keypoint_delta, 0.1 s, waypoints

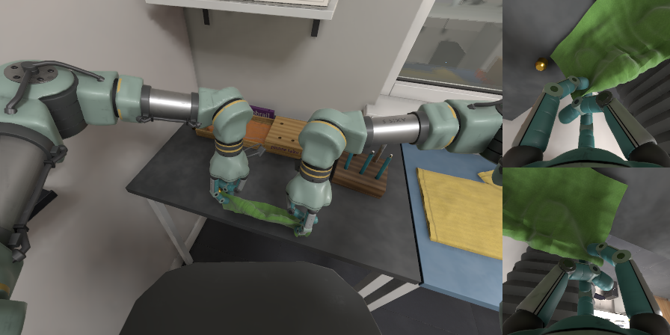R 113 487 256, -9 96 -25, 90 -4 -44, 14, tips 0 28 103, 9 5 147, -6 1 145. L -56 482 336, -5 99 -16, 90 -2 -44, 14, tips 0 -29 102, 6 -1 145, -9 -5 147. Base. Head -1 47. Camera 565, 0 74 68, 100 0 0

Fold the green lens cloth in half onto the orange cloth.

R490522459514502499489503511t500500499i495497497m503501499 L489520458489502512514501500t500500499i498498500m506502498 B500500500 E500499
